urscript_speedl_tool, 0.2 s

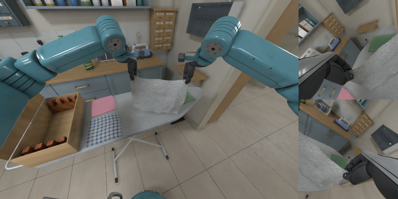R 175 254 396, 0 100 0, 11 0 99, 0, tips 16 44 122, 22 53 125, 4 52 124. L -80 254 429, 0 100 0, -12 0 -99, 0, tips 15 -43 123, 22 -54 125, 4 -50 123. Base. Head 6 43. Camera 1396, 0 68 73, 100 0 0

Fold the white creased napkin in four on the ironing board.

speedl(in_tool([0.000, 0.000, 0.000, 0.00, 0.00, 0.00]), a=5) # right
rq_move(255) # right
set_thumb([0.000, 0.000, 0.000]) # right
set_index([0.000, 0.000, 0.000]) # right
set_middle([0.000, 0.000, 0.000]) # right
speedl(in_tool([0.000, 0.000, 0.000, 0.00, 0.00, 0.00]), a=5) # left
rq_move(255) # left
set_thumb([0.000, 0.000, 0.000]) # left
set_index([0.000, 0.000, 0.000]) # left
set_middle([0.000, 0.000, 0.000]) # left
set_base([0.048, 0.260, -0.58])
set_head([0.00, 0.00])
